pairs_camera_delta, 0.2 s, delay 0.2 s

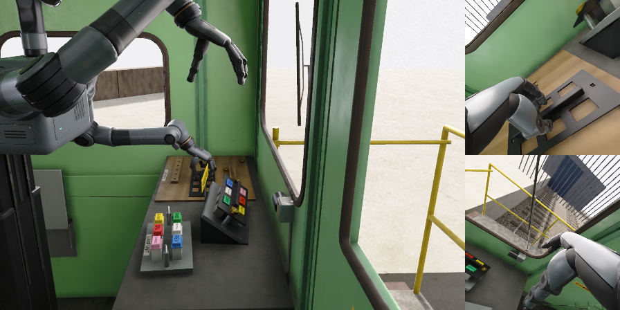R -39 -183 937, -1 95 31, 100 3 -5, 96, tips 17 -13 122, 29 106 123, 6 107 125, -18 107 121. L -123 87 1639, -1 95 32, -100 1 -6, 32, tips 17 -22 123, 26 -71 125, 6 -71 124, -13 -40 67. Base. Camera 639, 1 -95 -31

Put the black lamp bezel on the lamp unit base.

R: position x=+0 y=+0 z=+0 | L: position x=+0 y=+3 z=+1 grip=-1 thumb thumb_x=+0 thumb_y=-2 thumb_z=+0 index index_x=-1 index_y=+3 index_z=+0 middle middle_x=+0 middle_y=+2 middle_z=+0 ring ring_x=+0 ring_y=+0 ring_z=+0 | base forward=+0 left=+0 turn_left=+0.0
